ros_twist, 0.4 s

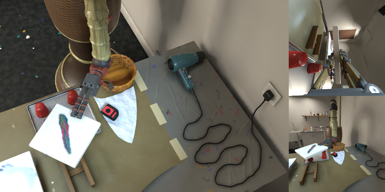R 552 -422 160, 52 -85 0, -1 0 100, 17. Base. Camera 1131 -662 1370, -34 36 -87, 66 75 5

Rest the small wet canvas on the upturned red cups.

twist: {linear: {x: -0.161, y: 0.008, z: -0.002}, angular: {x: 0.00, y: 0.02, z: 0.72}}
gripper: {position: 0.009}
cmd_vel: {linear: {x: 0.000, y: 0.000}, angular: {z: 0.000}}
